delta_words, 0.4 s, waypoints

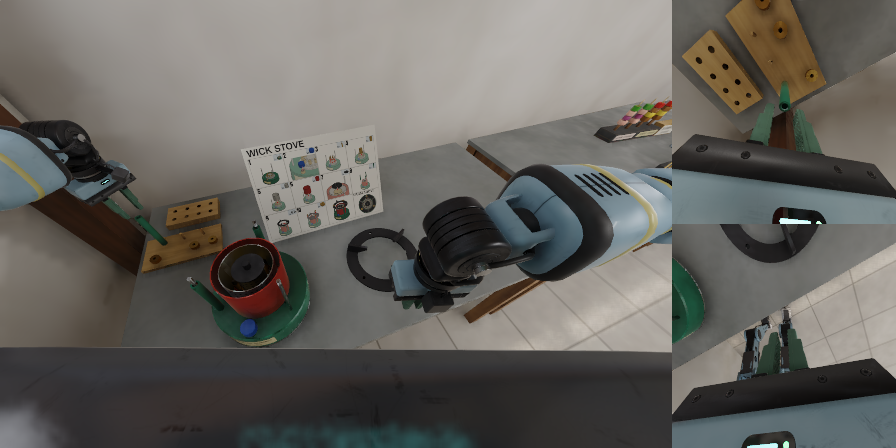R 143 415 156, -1 100 2, 100 1 5, 12. L -560 445 421, 0 100 0, -42 1 -91, 28. Base. Camera 617, 0 77 64, 100 0 0

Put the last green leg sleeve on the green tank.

R right 0 L left 1 down 46 tipaway 0
